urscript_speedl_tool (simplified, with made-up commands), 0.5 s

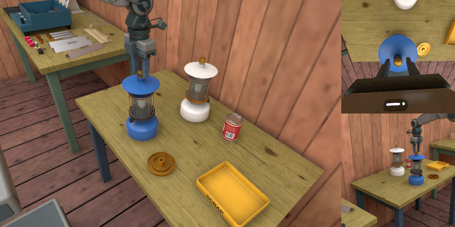R -83 382 692, 0 100 -1, 69 -1 -73, 45. Base. Camera 661, 3 63 78, 100 -5 0

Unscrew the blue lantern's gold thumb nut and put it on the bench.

speedl(in_tool([0.000, -0.001, 0.012, 0.00, 0.00, 0.00]), a=5)
rq_move(254)
set_base([0.000, 0.000, 0.000])
